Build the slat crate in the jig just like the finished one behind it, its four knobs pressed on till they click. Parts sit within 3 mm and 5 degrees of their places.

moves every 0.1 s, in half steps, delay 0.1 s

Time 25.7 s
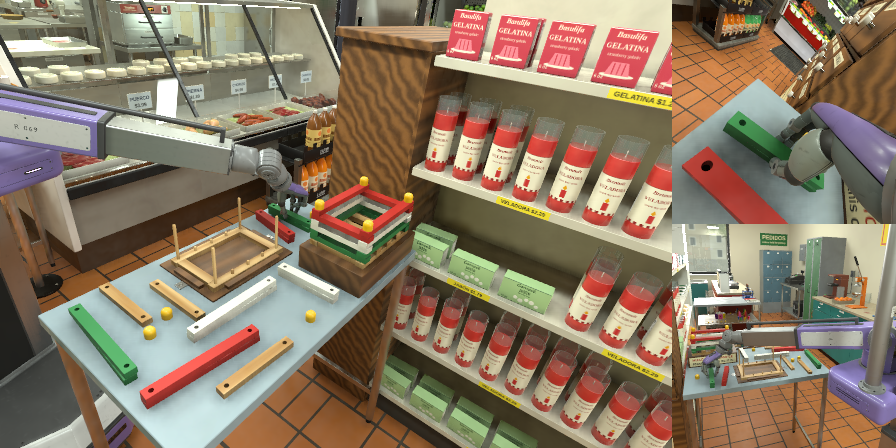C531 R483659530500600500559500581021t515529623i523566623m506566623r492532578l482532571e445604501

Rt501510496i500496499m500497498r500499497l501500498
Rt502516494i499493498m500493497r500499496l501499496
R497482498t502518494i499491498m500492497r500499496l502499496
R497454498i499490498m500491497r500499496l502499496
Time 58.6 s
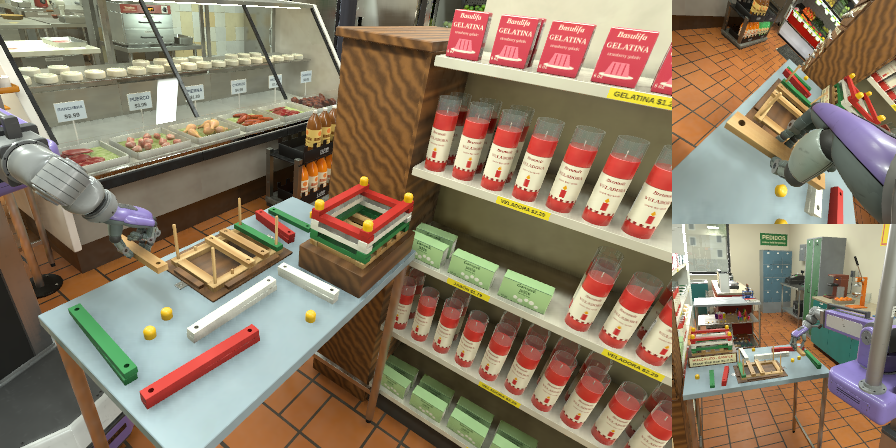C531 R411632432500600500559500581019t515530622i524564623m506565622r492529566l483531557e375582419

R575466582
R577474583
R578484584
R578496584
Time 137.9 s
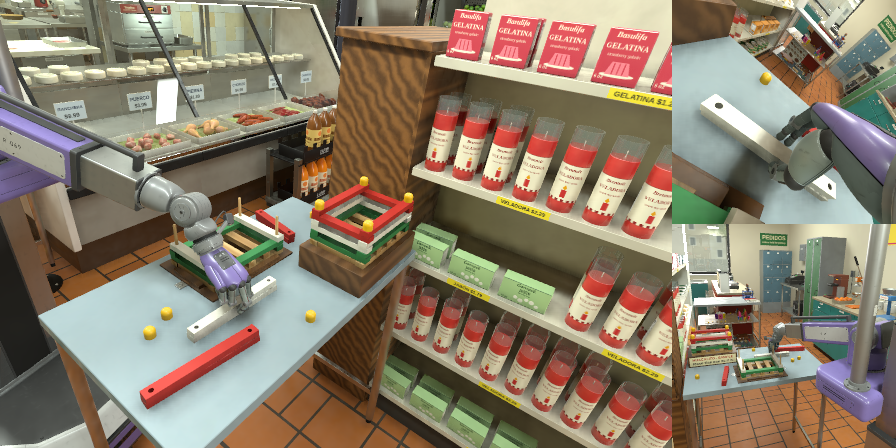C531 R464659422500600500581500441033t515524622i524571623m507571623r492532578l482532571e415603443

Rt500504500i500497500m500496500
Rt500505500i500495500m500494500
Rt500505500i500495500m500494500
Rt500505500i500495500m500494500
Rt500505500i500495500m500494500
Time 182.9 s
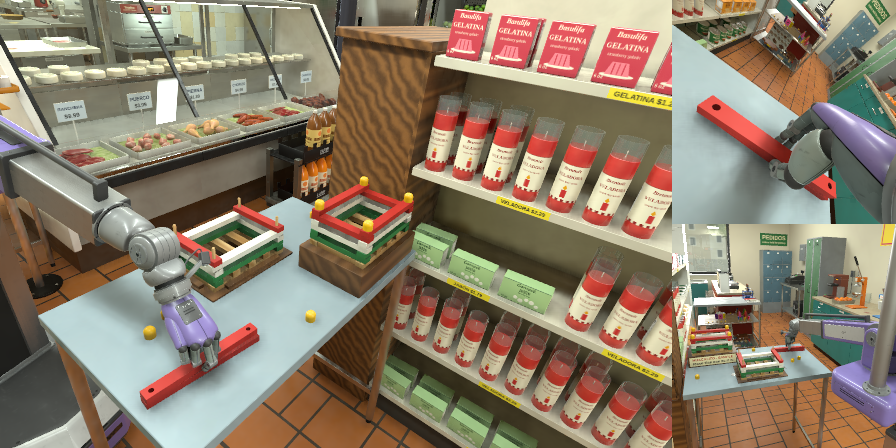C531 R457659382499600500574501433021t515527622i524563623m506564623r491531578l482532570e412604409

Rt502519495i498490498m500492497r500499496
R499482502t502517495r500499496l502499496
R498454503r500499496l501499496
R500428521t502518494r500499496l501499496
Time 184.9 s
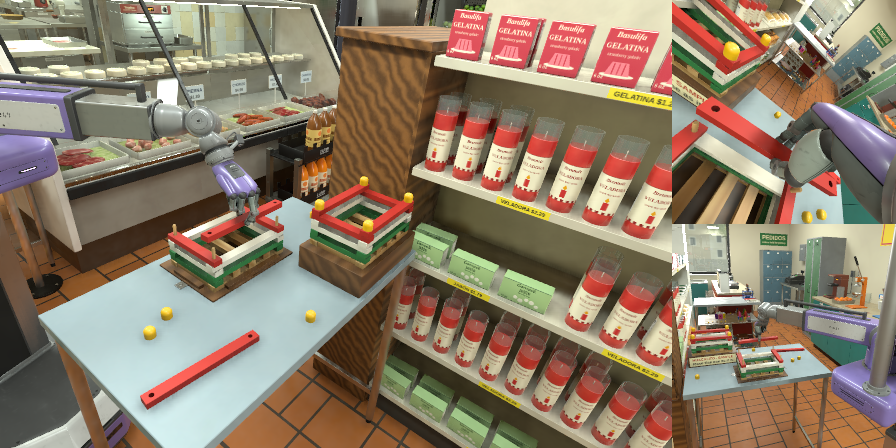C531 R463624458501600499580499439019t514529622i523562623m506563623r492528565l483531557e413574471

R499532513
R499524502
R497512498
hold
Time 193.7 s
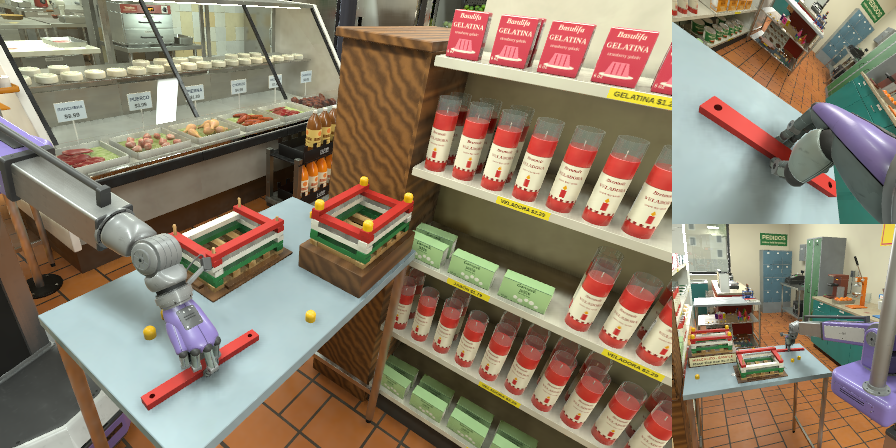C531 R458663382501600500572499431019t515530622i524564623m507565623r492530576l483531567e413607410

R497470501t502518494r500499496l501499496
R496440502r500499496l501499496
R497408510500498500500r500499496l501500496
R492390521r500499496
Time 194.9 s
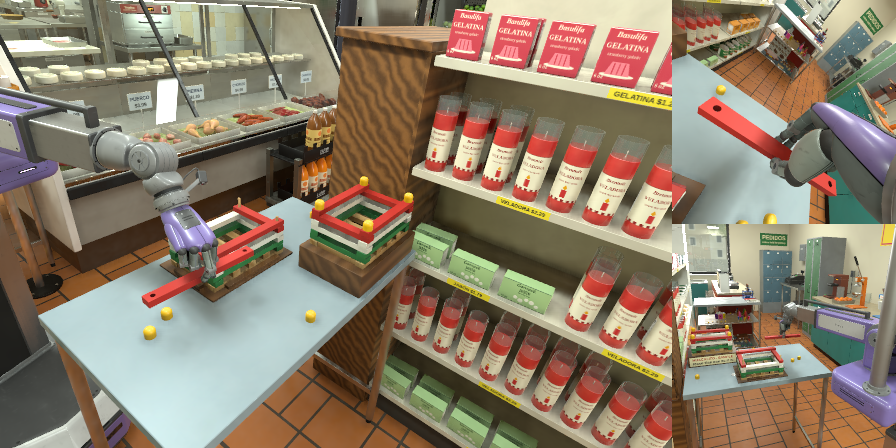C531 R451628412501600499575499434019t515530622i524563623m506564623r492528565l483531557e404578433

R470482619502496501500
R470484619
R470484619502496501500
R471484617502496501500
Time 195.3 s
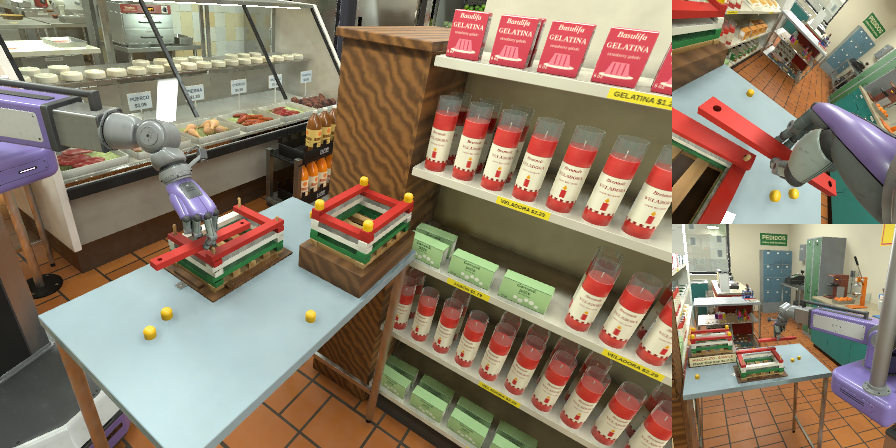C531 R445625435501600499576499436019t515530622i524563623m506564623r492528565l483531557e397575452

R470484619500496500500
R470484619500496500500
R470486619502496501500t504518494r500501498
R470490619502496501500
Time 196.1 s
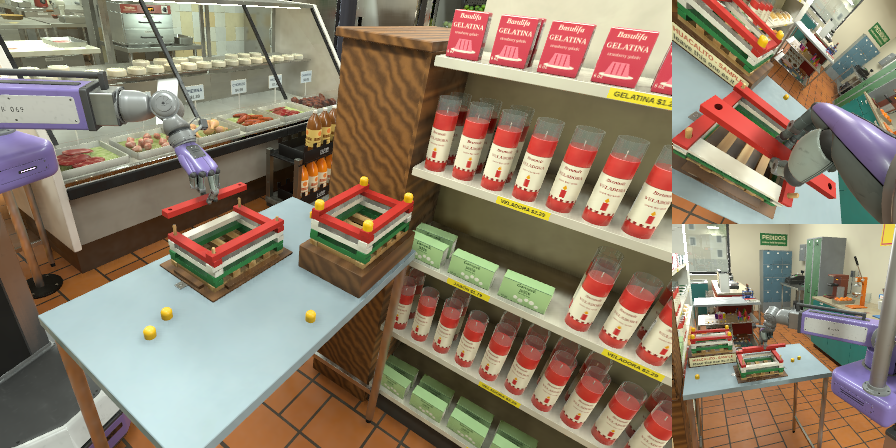C531 R435622479500600499579499439019t516529622i524563623m506564623r492529565l483531557e386573487

R492532521
R497528505
R498518499
hold
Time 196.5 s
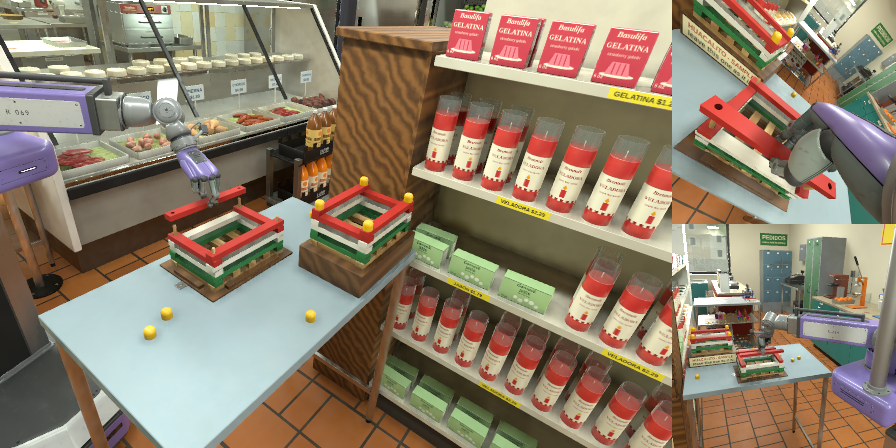C531 R434628483500600499580499440019t516529622i524563623m506564623r492529565l483531557e385577492

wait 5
R499498497
hold
hold
Rt502519494i498490498
hold
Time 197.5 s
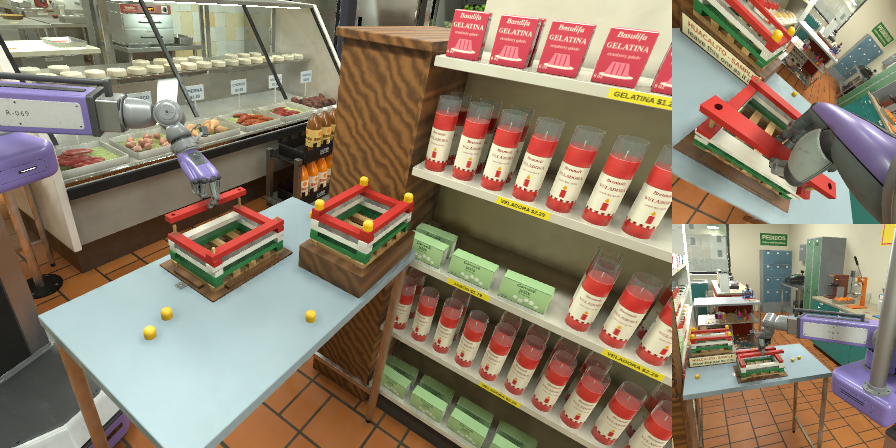C531 R434629483500600499580500440019t516529622i524563623m506564623r492529565l483531557e385578492

R498500499
R497506498
R497510498
R497512498500498500500
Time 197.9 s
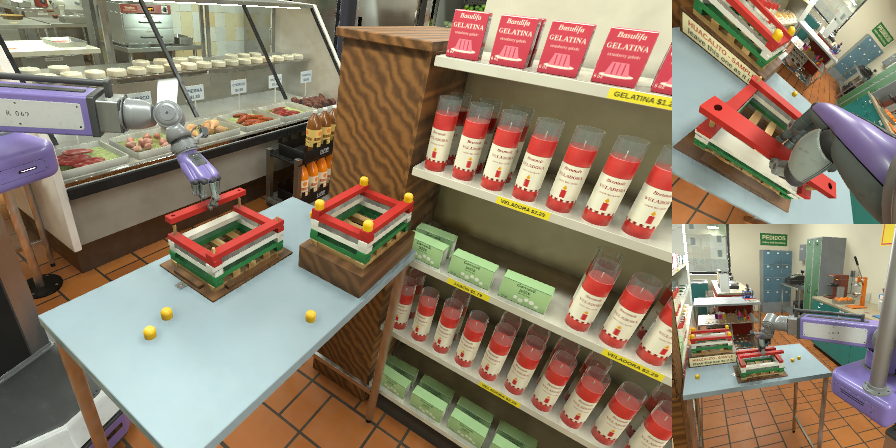C531 R434630483500600499580500440019t515529623i524563623m506563623r492529565l483531557e385578492

R499512497
R499510497
R498510499
R498510499
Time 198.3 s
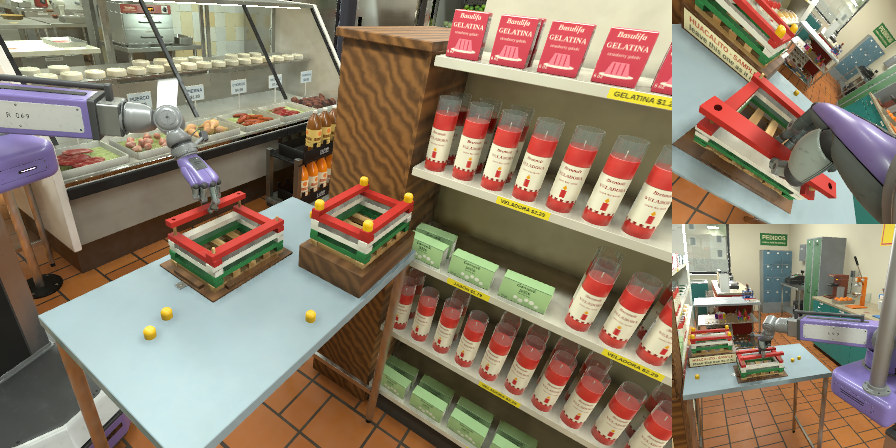C531 R434632483500600499581500441019t515529623i524563623m506563623r492529565l483531557e385581492

R498508499
R498504499
hold
hold
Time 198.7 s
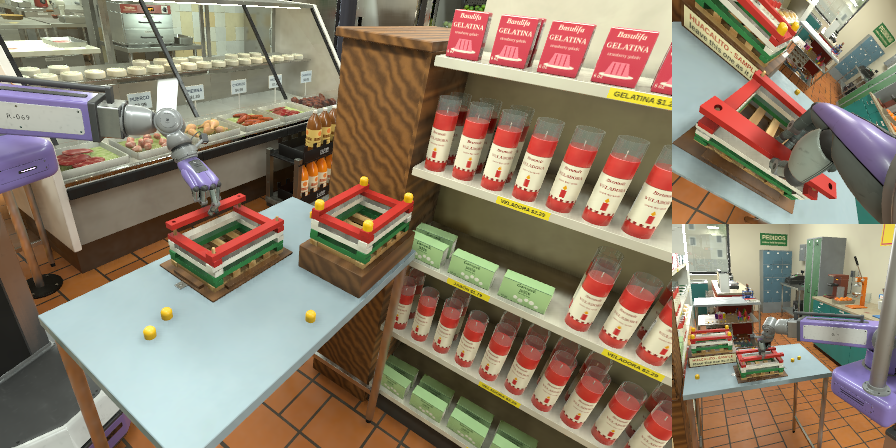C531 R434634483500600499581500441019t515529623i524563623m506563623r492529565l483531557e385582492

hold
R498510499
R498520499
R498524499
R499518497
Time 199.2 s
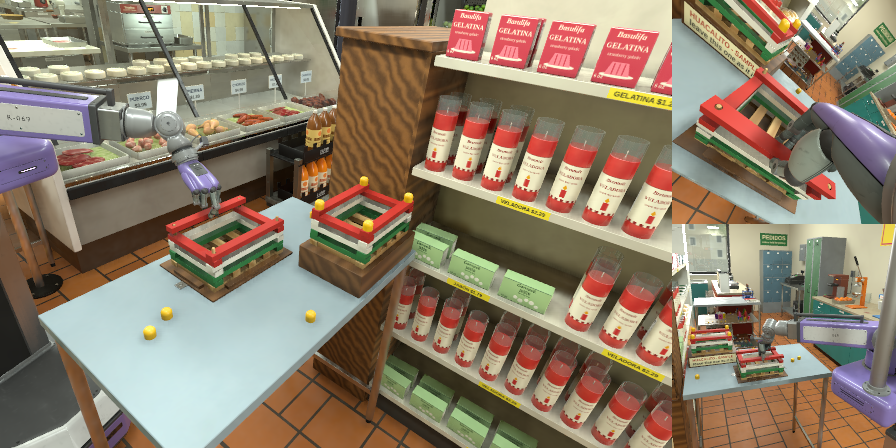C531 R434637483500600499580500441019t515529623i524563623m506563623r492529565l483531557e385584492

R499510497
R498504499
hold
hold
hold
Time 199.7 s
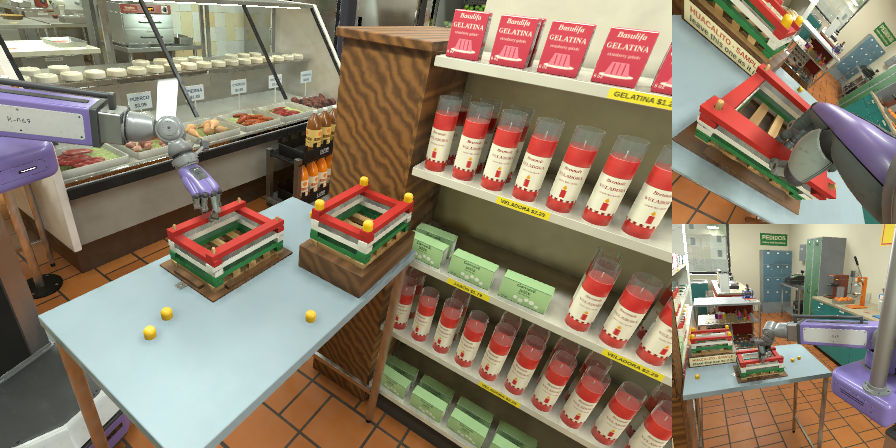C531 R434639483500600499581500441019t515529623i524563623m506563623r492529565l483531557e385586492

R499500497t501510497i499495499m500496498
Rt499500500i500499500m500501500r500499500l500500499
R498500499t500499500i500501500r500500501l500500501
Rm500501500r500501500l500500501
Rt501500500i500501500m500501500r500501500l500500501
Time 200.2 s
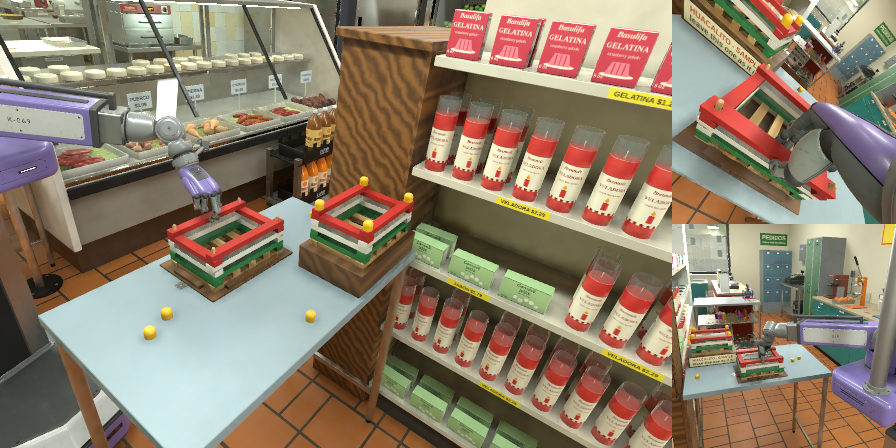C531 R434639483500600499581500441022t515527623i524564623m506565623r492529565l483531557e385586492

Rt500499500i500501500m500501500r500500499
Rt500495500i500506500m500504500r500499500
R499496497t500494499i500508500m500506500r500500505l500501504
R499476497t500497499i500506500r499499506l500500508
R497458498t500500499i500502499r499502509l500499508
R497462498r499501504l500500506
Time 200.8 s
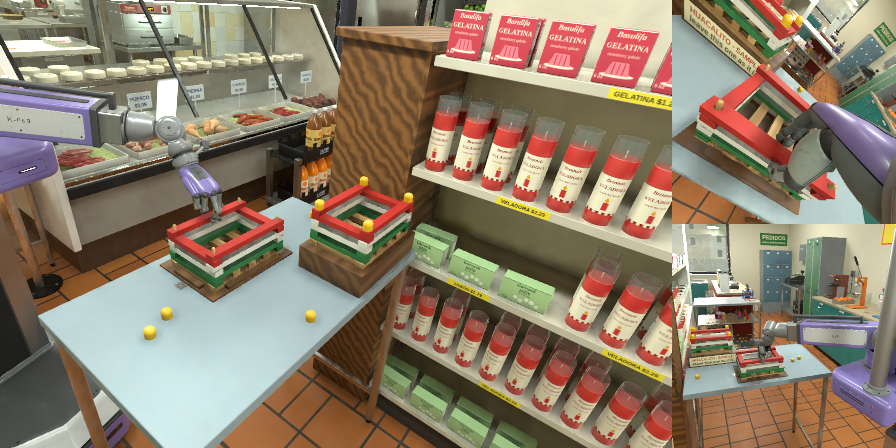C531 R434638483500600499581500441034t515522622i524571623m506571623r492529569l483531561e385585492

Rt500501500r500501503
Rr500501503l500501502
Rl500501502
Rl500501502
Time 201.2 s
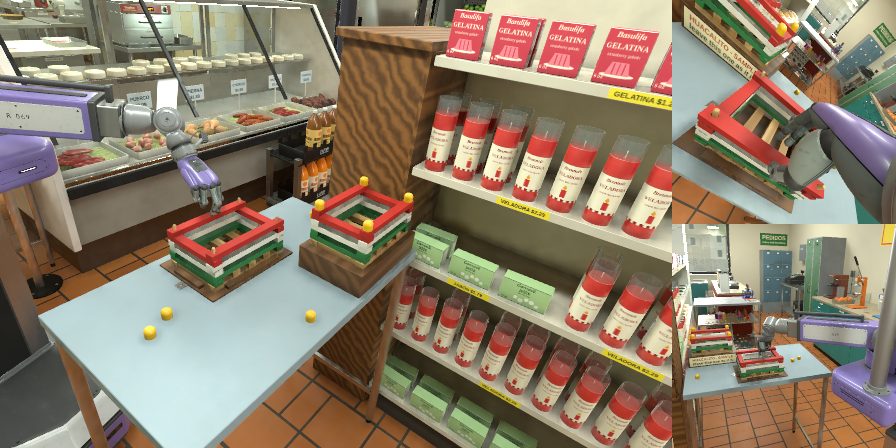C531 R434633483500600499581500441033t515523622i524571623m506571623r492530576l482531567e385582492

Rt500499500i500502500
Rt500492502i499510501m499492496l500500501
Rt500481502i496521499m499481487l500500501
Rt500473500i494526496m500471475r500501501l500500502
Rt500475498i495521495m500477473
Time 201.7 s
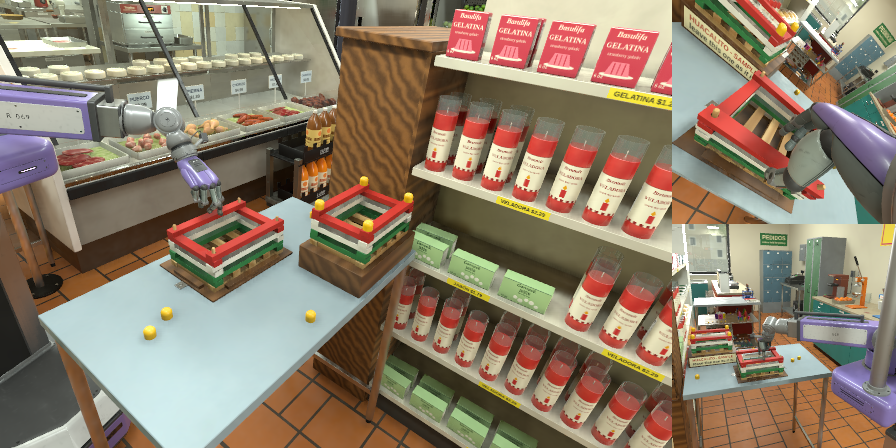C531 R434633483500600499581500441046t515510624i521587623m505557614r492531577l482532569e385582492

Ri495512497m501486482l500501502
Rt500493499m501494491
Rm501497493
hold
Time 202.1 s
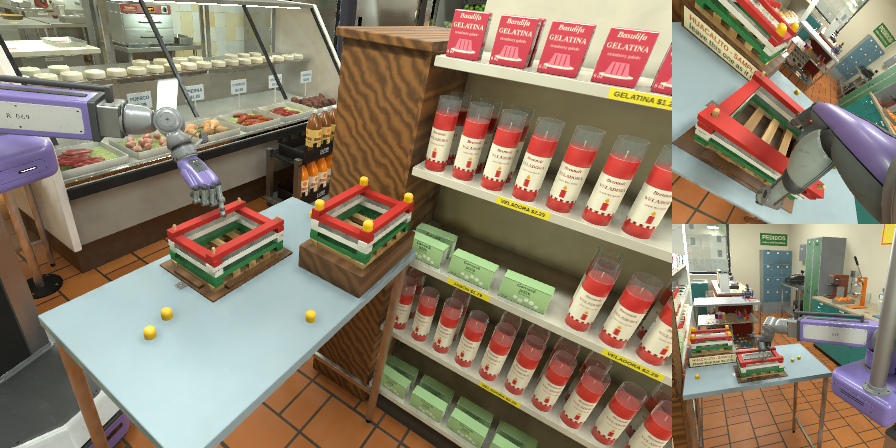C531 R434633483500600499581500441065t515490622i516604618m506537591r492532579l482532571e385582492

R498486492501502498500t500504500i500497501
R498464476503504499500t500508500i500494502
R494454446502508501500t500511500i500491503
R489458411500510500500t500511500i500490503
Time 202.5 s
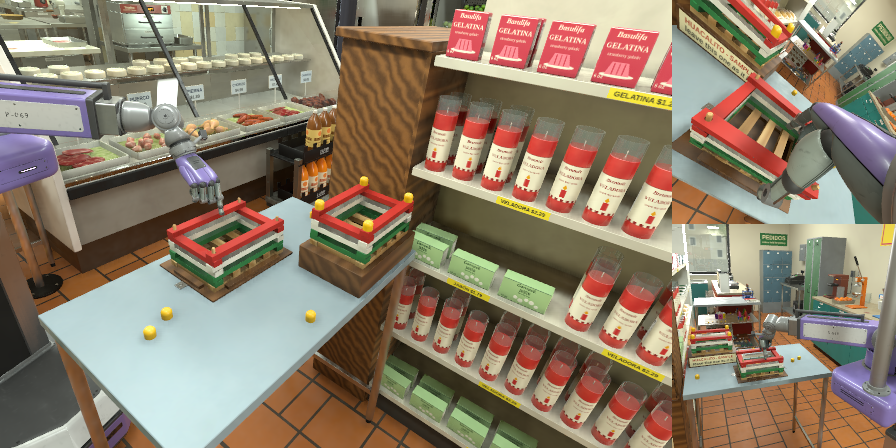C531 R434629480500600500580500439057t515496622i515599620m507537587r492532579l482532571e384580490

R486476388500512500500t500511500i500490502
R486490376500512500500t500511500i500490502
R485502374500512500500t500509500i500489501
R485506374498514499500t500507500i500490501
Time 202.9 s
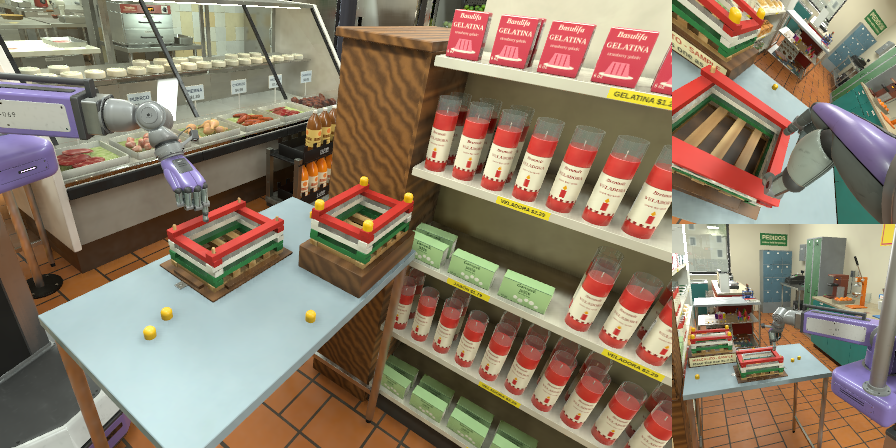C531 R432625460500600501575501434037t515509622i515586623m507537587r492532579l482532571e383575476

R484512375498514499500t500505500i500490500
R486518376498512499500t500504500i500496500
R487530379500512500500t500505500
R488544385499512502500t500506500i500498500
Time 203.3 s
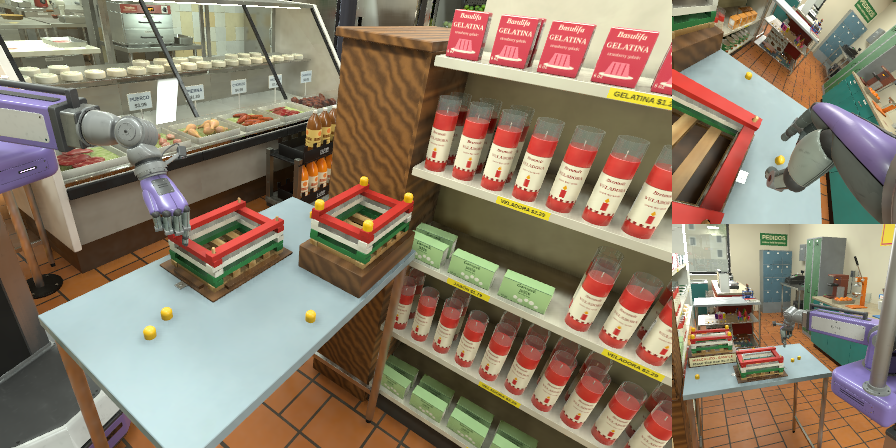C531 R429628436500600501569500428025t515516622i516576623m507537587r492532579l482532571e382577459

R488564396497514501500t500497500i500497500
R490582418498512499500t500502499i500490499m500499498r500499497l501500499
R493588445498512499500t500499500i500498500m499500500r500499499l501500500
R495580469500508500500t500504500l500500501
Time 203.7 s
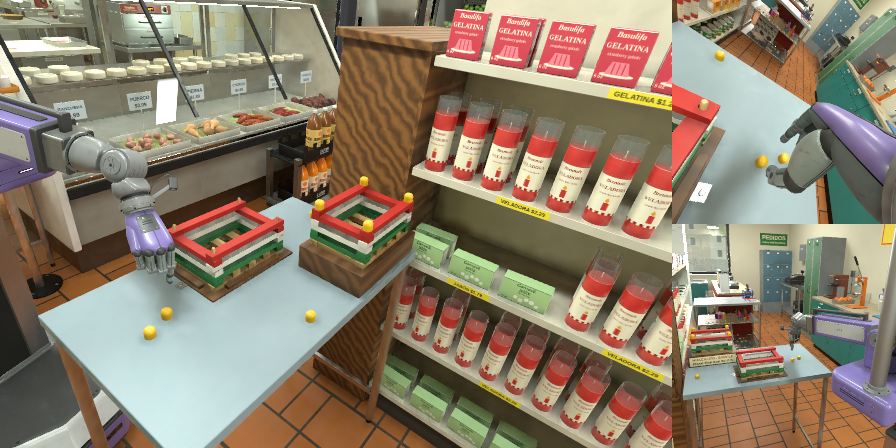C531 R427641418500600501563501422019t515519622i516570623m507536586r492531578l482532570e383586445

R496556486500506500500t500504499i500498500l500500501
R498528496t501511498i501490499m501499497r500499496l501500497
Rt500501500i500502500m501500500r500500499l500500501
Ri499506500m500500501
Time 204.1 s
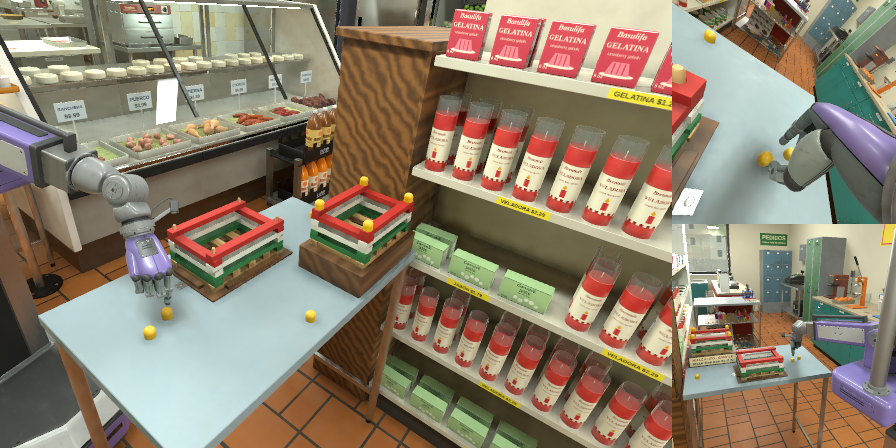C531 R427651415500600501560501420010t516526621i516565623m506536585r492531577l482532569e384596442

R498498499l500501502
R498502499r500500501
R499518497497500501500
R498536496
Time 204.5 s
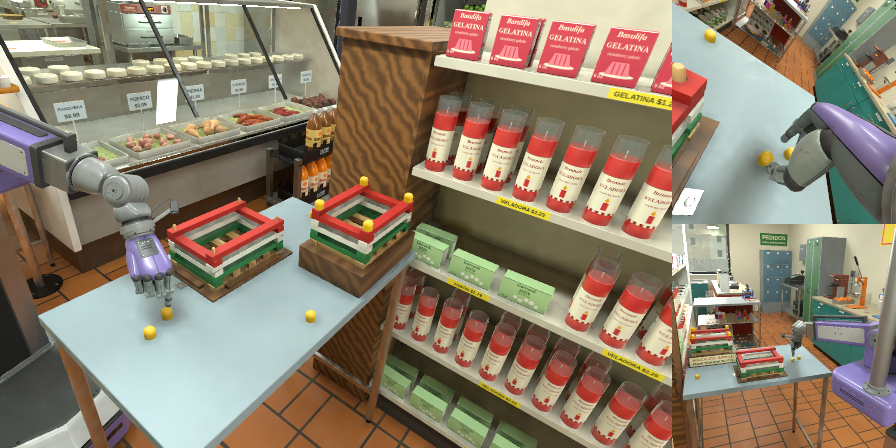C531 R427651415500600501560501420017t515522622i515573623m506536587r492531578l482533570e384596442

R499546497
R498544496
R499538497
R497530498
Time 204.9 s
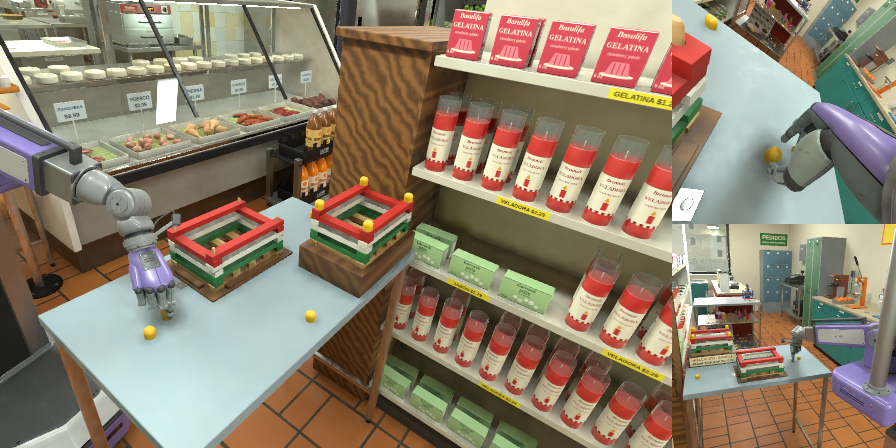C531 R427660415500600500560500420017t515522622i515573623m506536587r492531579l482533570e384602442

R498518499
hold
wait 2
Rt500504500i500499500
Rt500505500i500497500
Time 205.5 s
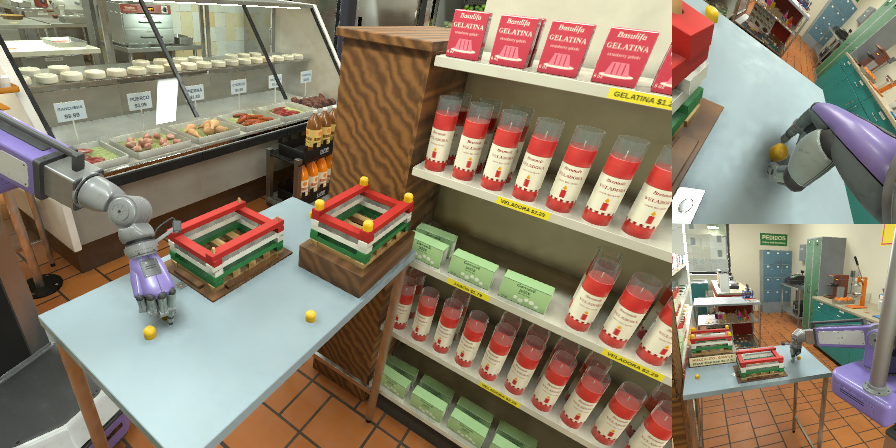C531 R427663415500600500560500420017t515522622i515573623m506536587r492531579l482533570e384606442

Rt500505500
Rt500505500i500497500
Rt500504500i500497500
Rt500504500i500497500
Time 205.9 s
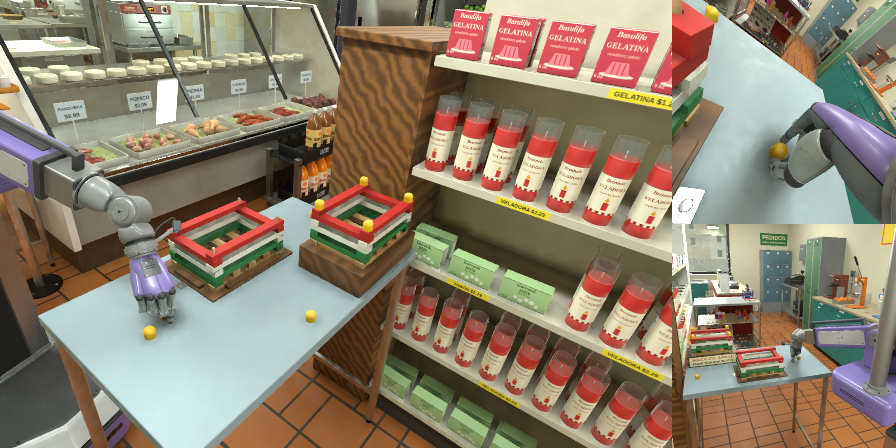C531 R427663415500600500560500420009t515529622i515569623m506536587r492531579l482533570e384606442

Rt500504500i500497500
Rt500504500i500497500
Rt500501500i500499500
Rt500506498i501493499m500499498r500500498l501499499
Rt501511496i502487498m501498496r500499496l501499496
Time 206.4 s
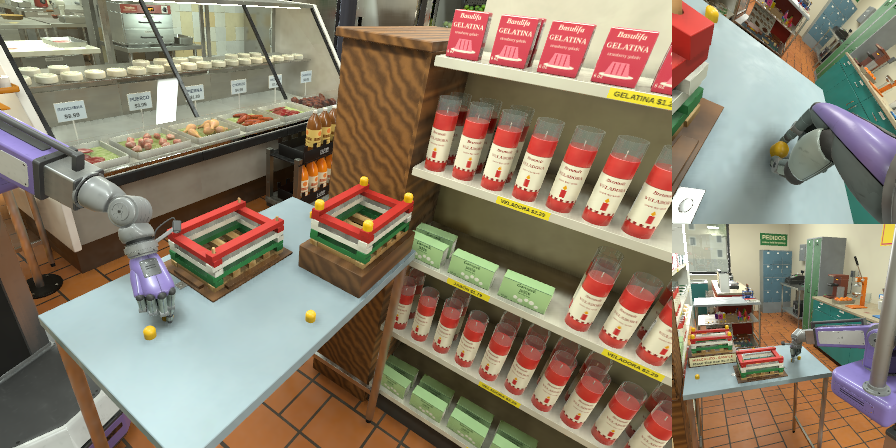C531 R427663415500600500560500420005t515531622i515567623m506536587r492531579l482533570e384606442

Rt501514495i502485497m501498496r500499496l502499496
R497482501500502500500m500498496r500499496l502499496
R497456501500504500500t502516494i502485496m500498496r500499496l502499496
R496428514500510500500m500498496r500499496l501499496
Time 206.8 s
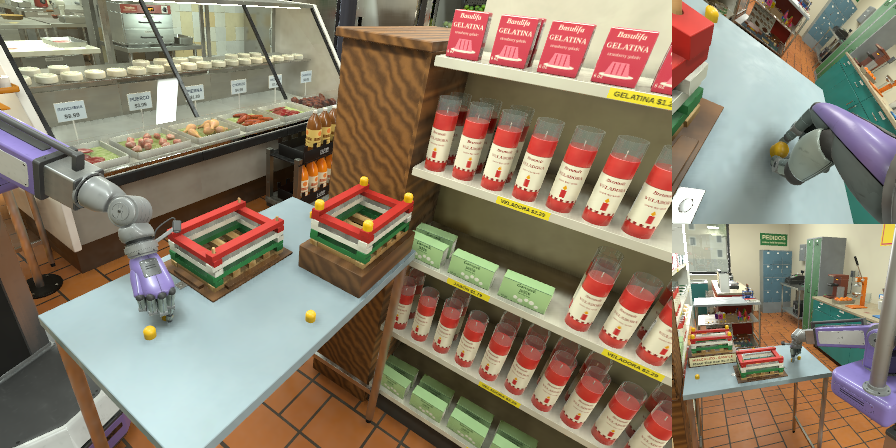C531 R427662415500600500560500420002t515532622i516565623m507534583r492530575l483531566e384605442

R492408534500518500500m500499496r500499496l501499496
R488404557500526500500m500499496r500499496l501500496
R484408576500528500500m500499496r500499496
R483418589500530500500m500499496r500499496l500500498
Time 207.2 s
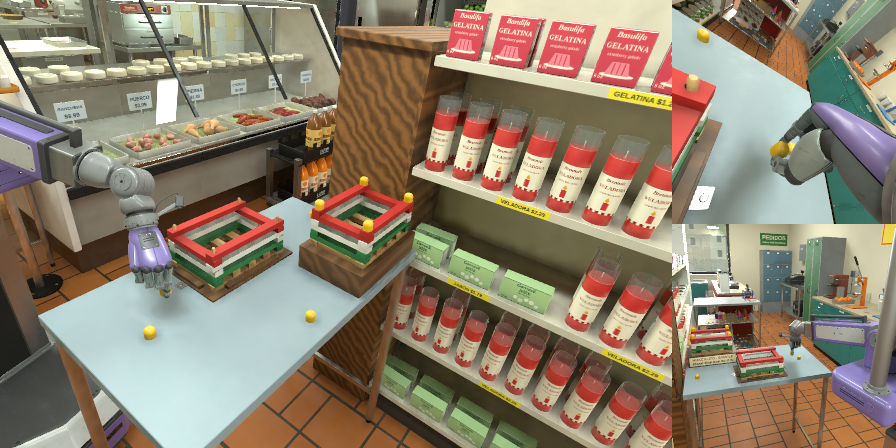C531 R426647420500600500551500414001t515533622i516565622m507532578r492529570l484530561e384593448

R481426597500530500500m500499496r500499496l500500498
R480432602500530500500
R480436606500530500500m500500497r500500497l500501499
R478444605502528501500
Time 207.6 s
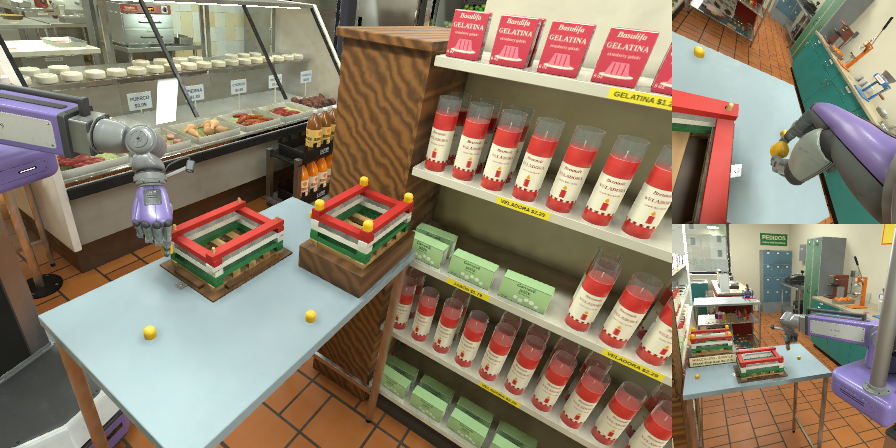C531 R423632438500600499534499406000t515533622i516565622m507531573r492528566l484530557e384581465

R478456603502526501500
R482476587502522501500m500501498r500501498
R487504562502518501500
R493524533502512501500
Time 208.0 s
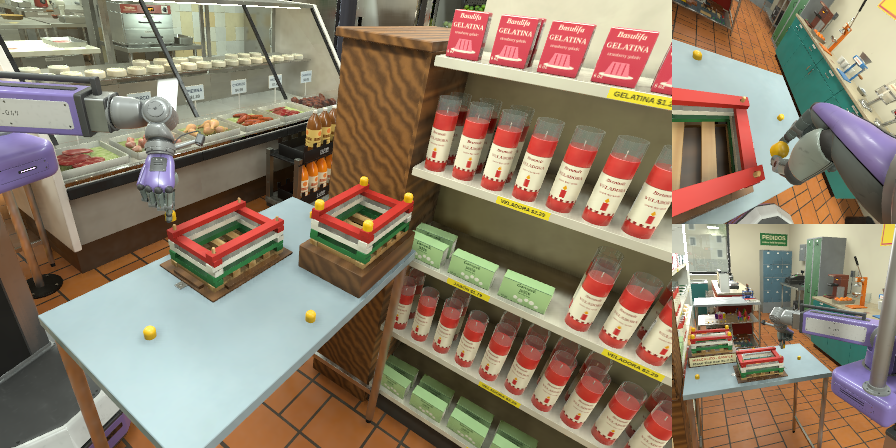C531 R419624457500600499517499401001t515533622i516565622m507532571r492528565l483531557e385574482

R496530514
R498524503
hold
hold
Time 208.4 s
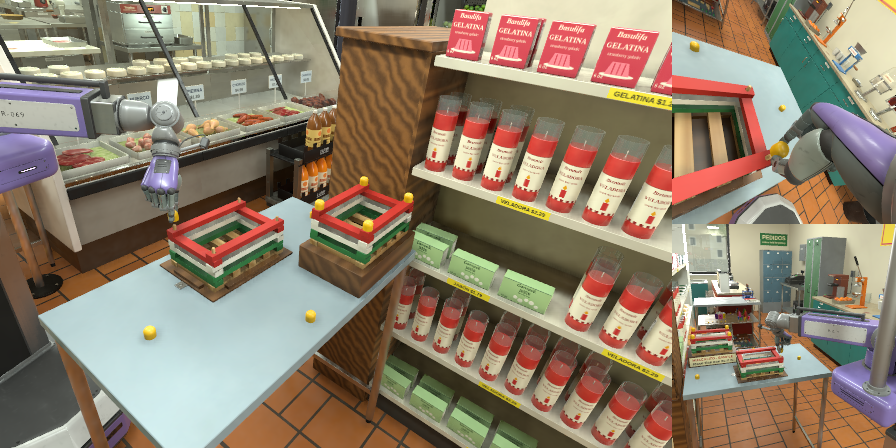C531 R418629462500600500512500401001t515533622i516565622m507532570r492529564l483531556e386578486

hold
hold
R497504501
R497508501
R497510501
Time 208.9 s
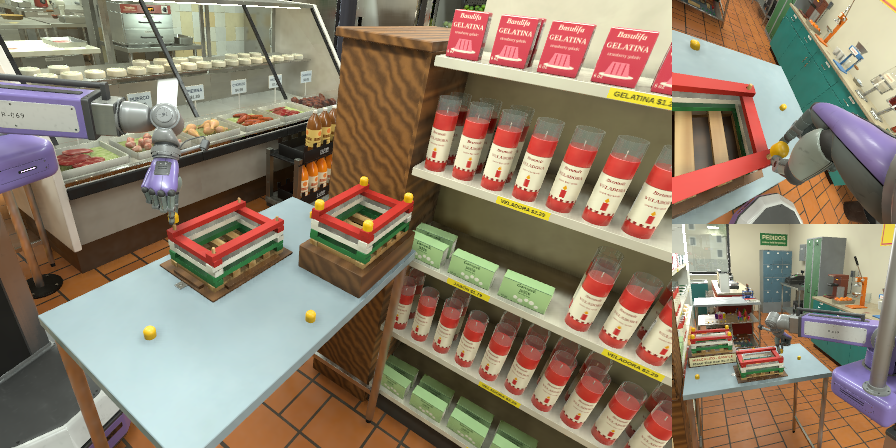C531 R418630462500600500512500401001t515533622i516565622m507532570r492529564l483531556e386578486

R498510499
R498510499
R498508499
R498508499
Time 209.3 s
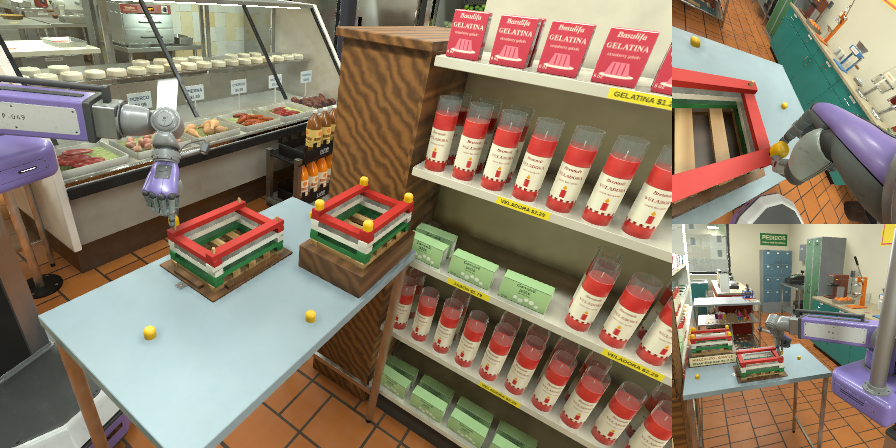C531 R418632462500600500512500401001t515533622i516565622m507532570r492529564l483531556e386580486

R498508499
R498508499
R499508497
R499506497
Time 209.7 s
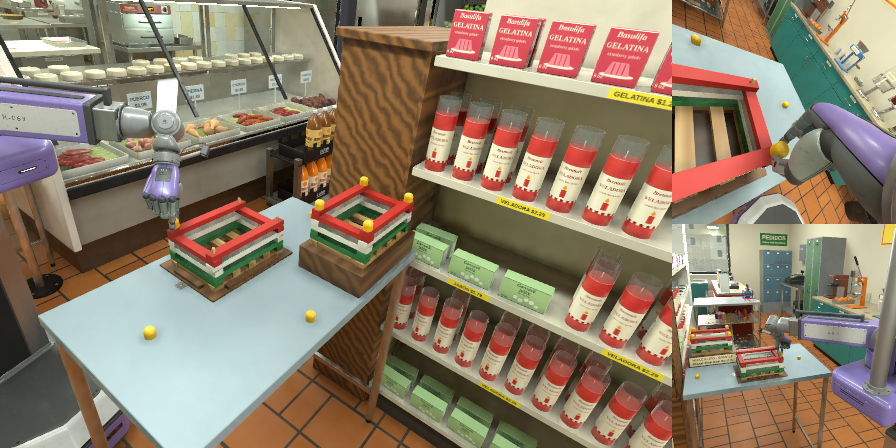C531 R418634462500600500512500401001t515533622i516565622m507532570r492529564l483531556e386582486

hold
hold
hold
R498500499t501509497i501492498
R498502499t500501500i500499500r500500499
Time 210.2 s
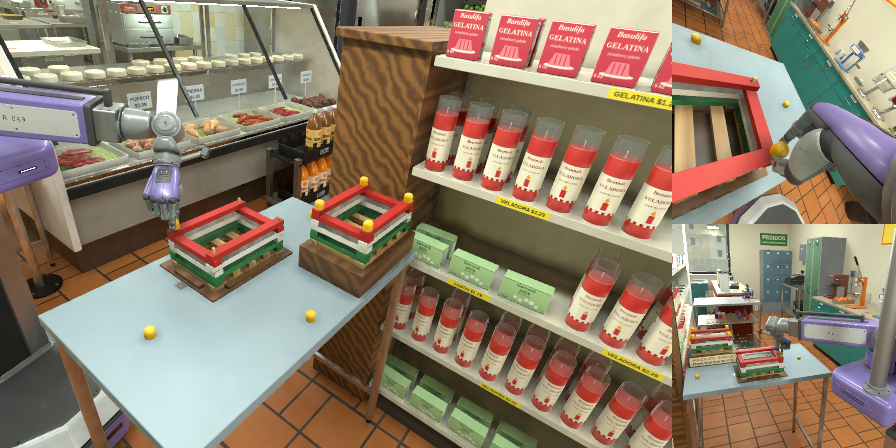C531 R418634462500600500512500401001t515533622i516565622m507532570r492529564l483531556e386583486

Rt500499500i500501500r500500501
Rr499500500
Rt500499500i500501500r500500499
Rr500500499
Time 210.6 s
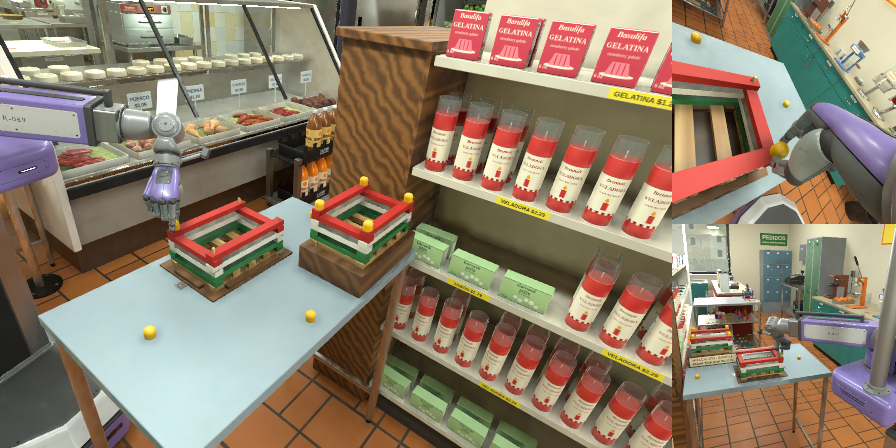C531 R418635462500600500512500401004t515531622i515567623m507532570r492529565l483531557e386583486

Rt500496500i500504500
R498496499t500492500i500506500m500501508r499501506l500500506
R498482499i500506500m500501506l499500505
R499466497m500502511l499501509
